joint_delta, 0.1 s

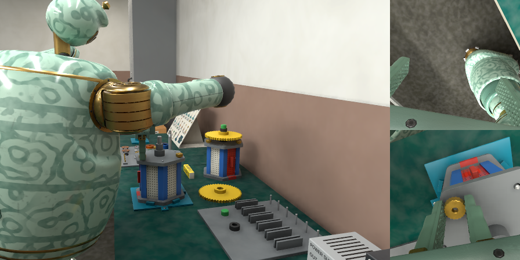R joints 105 15 -96 115 122 -101 -3, 375 -7 179, 1 1 -100, 72 70 1, 25. L joints 149 80 -117 118 156 -134 87, 382 399 323, 0 1 -100, 0 -100 -1, 110. Torso joints 268. Base. Camera -399 -734 487, 82 54 -20, 55 -83 1

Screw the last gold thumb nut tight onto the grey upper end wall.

R544492459498502557768476 L499500500500499501499500 B500500500
